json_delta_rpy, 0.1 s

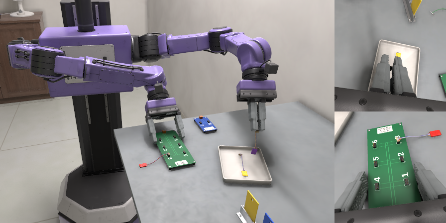R 501 234 21, 77 8 -63, 11 -99 0, 79. L 643 446 121, 65 -15 -74, -23 -97 -1, 9. Camera 1236 74 519, -86 18 -48, 20 98 1

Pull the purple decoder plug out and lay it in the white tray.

{"right": {"grip": 0.74}, "left": {"position": {"x": 0.3, "y": 0.0, "z": 0.4}, "grip": 0.00}}
